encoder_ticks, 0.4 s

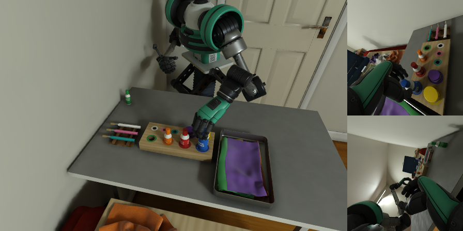R joints -15 39 -36 130 139 -35 -6, 215 54 166, -39 78 48, 85 51 -14, 18, tips 15 30 125, 21 63 125, 4 63 125, -13 63 121, -28 66 110. L joints -11 37 57 115 58 -91 -15, 338 552 119, 1 -1 -100, -99 -12 -1, 34, tips 15 -22 124, 21 -71 126, 4 -71 125, -13 -72 121, -27 -74 109. Torso joints 245. Base. Camera 685 1017 630, -35 -71 -61, -90 43 1
1879,2486,1635,3525,3632,1655,1977,18,15,30,125,21,63,125,4,63,125,-13,63,121,-28,66,110,1926,2469,2697,3358,2708,1007,1878,34,15,-22,124,21,-71,126,4,-71,125,-13,-72,121,-27,-74,109,245,0,0,2048

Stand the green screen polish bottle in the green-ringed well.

1879,2486,1635,3525,3632,1655,1977,18,15,30,125,21,64,125,4,63,125,-13,63,121,-28,65,109,1933,2486,2705,3361,2717,989,1890,34,16,-21,124,21,-71,126,4,-71,125,-13,-72,121,-27,-74,109,245,0,0,2048
